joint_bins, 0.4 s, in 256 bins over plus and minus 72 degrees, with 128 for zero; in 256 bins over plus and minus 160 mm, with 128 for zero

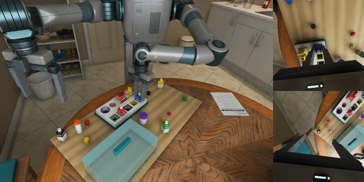R joints 93 57 -78 80 89 -104 44, 647 -480 1014, 0 0 -100, 35 94 0, 128. L joints 76 4 -89 104 77 -93 49, 468 -105 819, 0 0 -100, 77 64 0, 32. Torso joints 654. Camera 1129 -252 1382, -78 15 -61, 17 99 3

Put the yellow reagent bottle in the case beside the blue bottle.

128 128 128 128 128 128 128 255 129 128 129 129 129 127 129 80 128
